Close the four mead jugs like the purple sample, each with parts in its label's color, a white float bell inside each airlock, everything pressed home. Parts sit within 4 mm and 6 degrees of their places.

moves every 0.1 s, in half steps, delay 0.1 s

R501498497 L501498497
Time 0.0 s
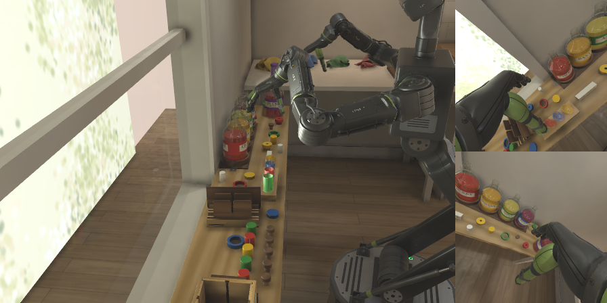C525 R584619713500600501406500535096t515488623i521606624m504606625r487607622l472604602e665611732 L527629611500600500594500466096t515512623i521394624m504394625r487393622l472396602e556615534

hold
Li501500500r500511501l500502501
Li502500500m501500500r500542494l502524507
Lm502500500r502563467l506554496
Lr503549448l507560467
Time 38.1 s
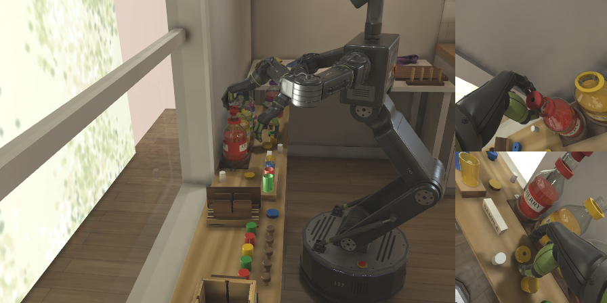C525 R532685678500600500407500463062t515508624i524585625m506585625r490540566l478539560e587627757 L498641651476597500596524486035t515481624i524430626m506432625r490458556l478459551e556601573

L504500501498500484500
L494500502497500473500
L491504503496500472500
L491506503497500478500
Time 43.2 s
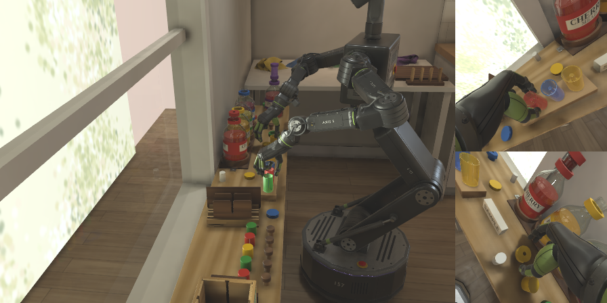C525 R532685678500600500407500463062t515508624i524585625m506585625r490540566l478539560e587627757 L527682592499600500599501486033t515480625i524432626m506432625r490460566l478461559e617611556

L501454502t501491499i499506499e509492501
L499416503t501485497i499508498m500503498r500500497l501500497e515478499
L491398512501500502500t501487497e506478498
L479398524502500506500t501487497i499508498m500505498r500500497e489490498
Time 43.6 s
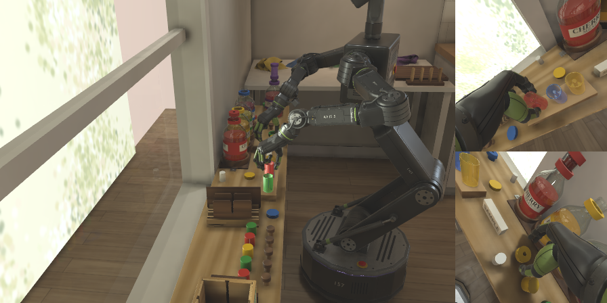C525 R532685678500600500407500463062t515508624i524585625m506585625r490540566l478539560e587627757 L527670592499600500599501486030t515478624i524433626m506433625r490460564l479461557e619608556

L470404536501500508500t501486497i499509498m500506498r500500497l501500498e471492495
L470412547500500506500t502484497l501499498e456498494
L469416557500502506500t502483496i498510497m500507498r500500497l500500498e445498494
L467420564501502508500l500500498e430496499
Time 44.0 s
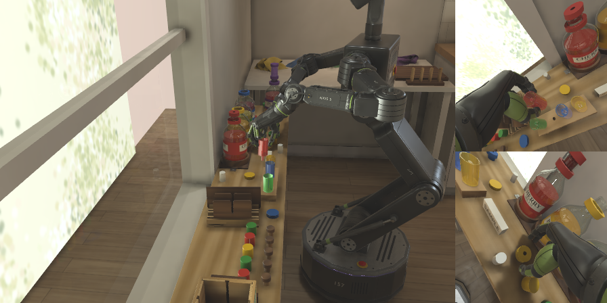C525 R532685678500600500407500463062t515508624i524585625m506585625r490540566l478539560e587627757 L520650601494600501599506486029t515477624i524434626m506433625r490460561l479460555e610607555

L469428570500500506500t502483496r500499497l500500498e422498500
L467428575500500506500i499510497l500499498
L468436579500500506500
L467442581501500508500r500499498l500499499
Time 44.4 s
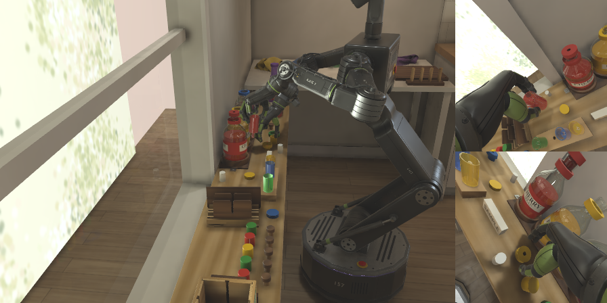C525 R532685678500600500407500463062t515508624i524585625m506585625r490540566l478539560e587627757 L514636614490599501598511486029t514477624i524434626m506433625r490459558l479460552e596606556

L466450586501500508500
L466456590503500508500
L465468593501500508500t503483496r499498499l500499499
L467482592500500506500
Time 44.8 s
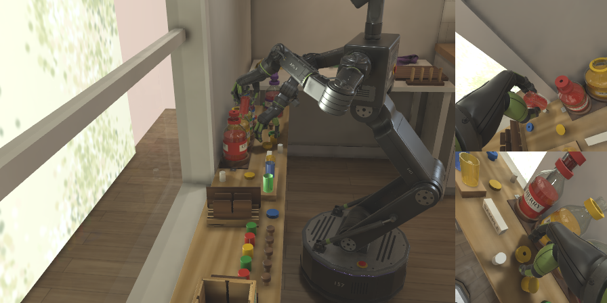C525 R532685678500600500407500463062t515508624i524585625m506585625r490540566l478539560e587627757 L505625635483599503598517486029t514477624i524434626m506433625r490458556l478459551e568600565

L472494578500500506500
L482502557
L493504530
L501500508501500502500
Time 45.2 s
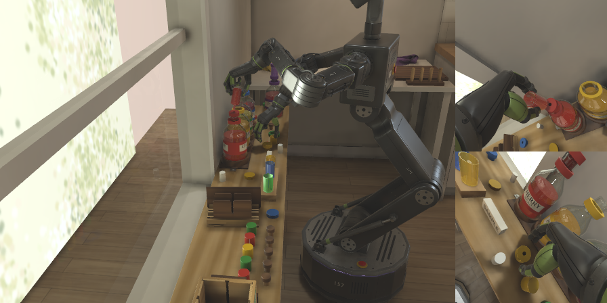C525 R532685678500600500407500463062t515508624i524585625m506585625r490540566l478539560e587627757 L500624651480598503597520486029t515477624i524434626m506433625r490457555l478458550e556599574

hold
hold
hold
hold
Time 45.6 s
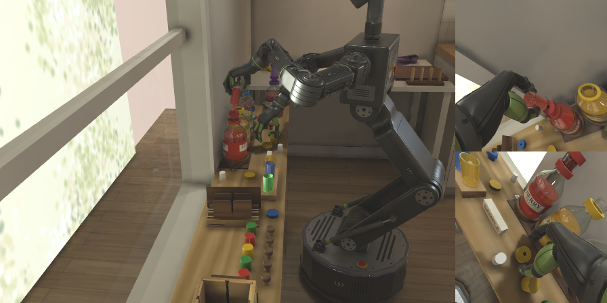C525 R532685678500600500407500463062t515508624i524585625m506585625r490540566l478539560e587627757 L499624651479598503597521486029t515477624i524434626m506433625r490457555l478458550e556599574

L503504503503500501500
L503510503
L503512501503500501500
L504512501
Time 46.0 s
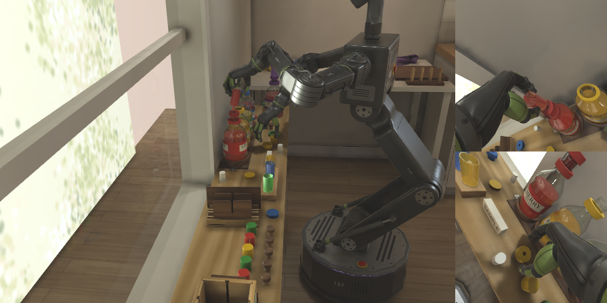C525 R532685678500600500407500463062t515508624i524585625m506585625r490540566l478539560e587627757 L499627651479598505597522487029t515477624i524434626m506433625r490457555l478458550e557599573

L508506499500500500500
L510500499499500496500
L499500503498500484500
L485498505498500475500
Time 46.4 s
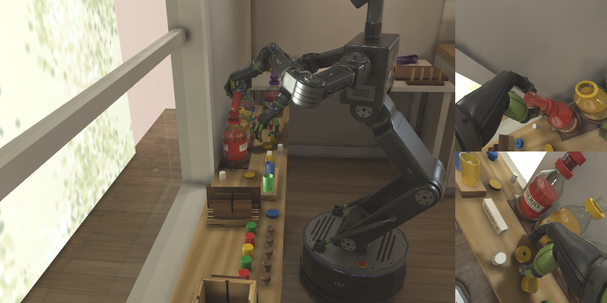C525 R532685678500600500407500463062t515508624i524585625m506585625r490540566l478539560e587627757 L500628651484599504598516487029t515477624i524434625m506433625r490457555l478458550e556599574

L480500505497500473500
L482502504497500480500e481486519
L492502503499500490500e491490510
hold
